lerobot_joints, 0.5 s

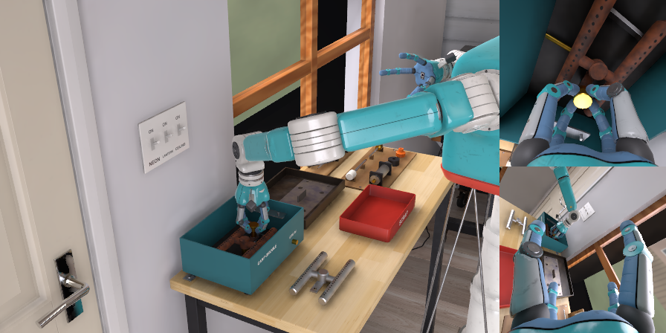R joints 22 26 -26 141 55 -50 82, 341 -10 350, 34 94 -7, 94 -33 9, 126, tips 0 -73 123, 72 0 123, 0 72 123, -72 0 123. L joints 56 71 -75 84 -92 67 111, 465 453 71, 0 0 -100, 6 100 0, 20, tips 0 16 121, 15 0 121, 0 -18 122, -18 0 122. Torso joints 566. Base. Camera -396 1367 824, 62 -66 -42, -74 -67 -4
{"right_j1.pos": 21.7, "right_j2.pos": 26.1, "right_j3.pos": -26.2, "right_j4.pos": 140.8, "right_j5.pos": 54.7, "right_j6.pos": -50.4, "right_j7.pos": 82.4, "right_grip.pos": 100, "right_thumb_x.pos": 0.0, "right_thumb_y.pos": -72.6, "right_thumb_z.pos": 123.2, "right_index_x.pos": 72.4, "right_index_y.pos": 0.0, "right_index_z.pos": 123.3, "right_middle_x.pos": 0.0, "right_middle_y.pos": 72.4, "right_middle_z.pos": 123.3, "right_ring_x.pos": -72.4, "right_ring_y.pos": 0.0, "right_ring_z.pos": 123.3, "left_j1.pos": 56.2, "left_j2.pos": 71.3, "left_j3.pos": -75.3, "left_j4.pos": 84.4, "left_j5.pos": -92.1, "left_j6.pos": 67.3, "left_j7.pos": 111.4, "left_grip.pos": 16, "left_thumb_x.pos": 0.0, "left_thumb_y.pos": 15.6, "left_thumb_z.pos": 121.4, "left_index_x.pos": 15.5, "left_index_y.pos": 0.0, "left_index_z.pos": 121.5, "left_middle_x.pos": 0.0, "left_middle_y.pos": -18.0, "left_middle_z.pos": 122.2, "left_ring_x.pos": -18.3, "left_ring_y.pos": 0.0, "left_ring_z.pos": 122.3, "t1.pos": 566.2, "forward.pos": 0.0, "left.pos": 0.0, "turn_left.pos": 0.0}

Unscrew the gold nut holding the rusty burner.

{"right_j1.pos": 21.6, "right_j2.pos": 26.2, "right_j3.pos": -26.3, "right_j4.pos": 140.7, "right_j5.pos": 54.8, "right_j6.pos": -50.2, "right_j7.pos": 82.3, "right_grip.pos": 100, "right_thumb_x.pos": 0.0, "right_thumb_y.pos": -72.5, "right_thumb_z.pos": 123.2, "right_index_x.pos": 72.3, "right_index_y.pos": 0.0, "right_index_z.pos": 123.3, "right_middle_x.pos": 0.0, "right_middle_y.pos": 72.3, "right_middle_z.pos": 123.3, "right_ring_x.pos": -72.3, "right_ring_y.pos": 0.0, "right_ring_z.pos": 123.3, "left_j1.pos": 55.4, "left_j2.pos": 70.9, "left_j3.pos": -73.6, "left_j4.pos": 84.5, "left_j5.pos": -92.9, "left_j6.pos": 68.0, "left_j7.pos": 167.3, "left_grip.pos": 18, "left_thumb_x.pos": 0.0, "left_thumb_y.pos": 17.8, "left_thumb_z.pos": 121.7, "left_index_x.pos": 17.5, "left_index_y.pos": 0.0, "left_index_z.pos": 121.8, "left_middle_x.pos": 0.0, "left_middle_y.pos": -19.8, "left_middle_z.pos": 122.5, "left_ring_x.pos": -20.3, "left_ring_y.pos": 0.0, "left_ring_z.pos": 122.6, "t1.pos": 566.4, "forward.pos": 0.3, "left.pos": 0.0, "turn_left.pos": 0.0}
